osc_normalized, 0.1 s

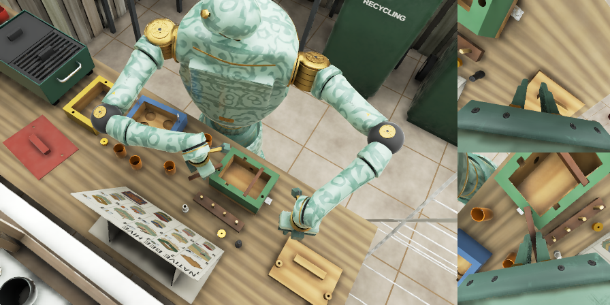R 414 -16 123, -14 14 -98, 74 67 -1, 11. L 544 299 99, -1 0 -100, -7 100 0, 25. Base. Camera 884 99 1175, -47 -5 -88, -22 97 7

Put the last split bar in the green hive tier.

[-0.058, 0.127, -0.005, 0.009, 0.015, 0.159, 1.00, 0.000, 0.007, -0.002, 0.000, -0.011, 0.004, 0.55, 0.000, 0.000, 0.000]
